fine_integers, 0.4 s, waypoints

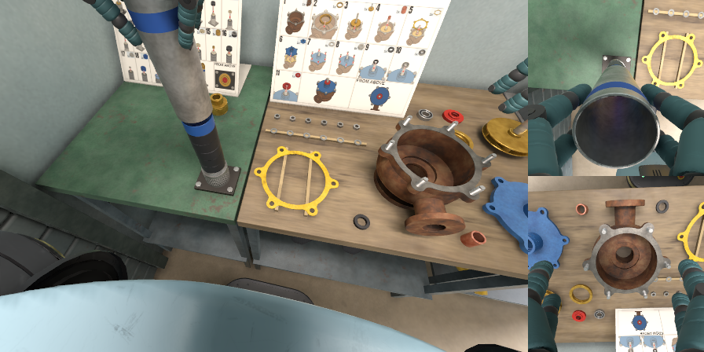R 402 -300 1120, 0 0 -100, 0 100 0, 112, tips 19 -66 131, 19 66 131, -19 66 131, -19 -66 131. L 369 186 1173, 13 2 -99, 9 -100 0, 43, tips 19 30 131, 19 -30 131, -19 -30 131, -19 30 131. Base. Camera 121 14 1288, 52 11 -85, 21 -98 0
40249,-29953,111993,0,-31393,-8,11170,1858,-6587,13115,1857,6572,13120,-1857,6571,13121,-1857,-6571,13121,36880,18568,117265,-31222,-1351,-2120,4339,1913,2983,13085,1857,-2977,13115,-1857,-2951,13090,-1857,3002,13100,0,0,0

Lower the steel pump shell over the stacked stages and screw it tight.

40231,-29951,111998,1,-31393,-7,11170,1858,-6583,13116,1857,6567,13123,-1857,6567,13123,-1857,-6567,13123,36882,18543,107118,-31228,-1351,-2123,2848,1869,1491,12734,2057,-677,12415,-1657,-551,12390,-1657,701,12499,0,0,4
